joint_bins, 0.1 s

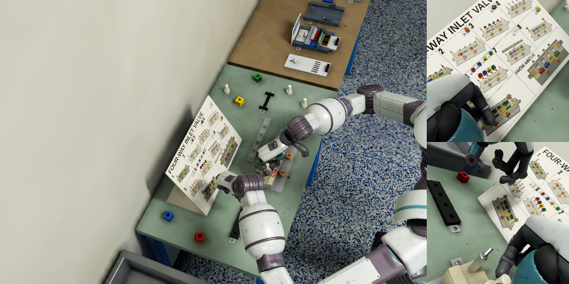R joints 63 38 -52 119 40 -73 25, 656 -38 75, 9 1 -100, 81 59 7, 2, tips 25 41 133, 27 71 135, 9 56 79. L joints 82 50 -64 110 53 -69 37, 737 166 133, 0 0 -100, -94 34 0, 27, tips 24 -25 133, 25 -92 135, 8 -54 93. Torso joints 503. Base. Camera 334 975 1772, 28 -50 -82, -91 -40 -7

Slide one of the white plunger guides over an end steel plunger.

128 128 128 128 128 128 128 0 128 128 128 128 128 128 128 128 128 128 128 128 128 128 128 128 60 128 128 128 128 128 128 128 128 128 128 128 128 128
